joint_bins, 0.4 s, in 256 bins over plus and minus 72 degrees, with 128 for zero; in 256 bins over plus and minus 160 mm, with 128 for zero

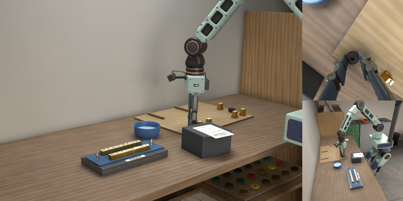R joints -2 41 14 105 -16 37 -28, 507 108 840, 0 0 -100, 81 -59 1, 28. Torso joints 353. Base. Camera -521 1166 1298, 74 -62 -25, -64 -77 2

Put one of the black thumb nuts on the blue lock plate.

129 125 129 128 129 131 127 34 128 128 128 128
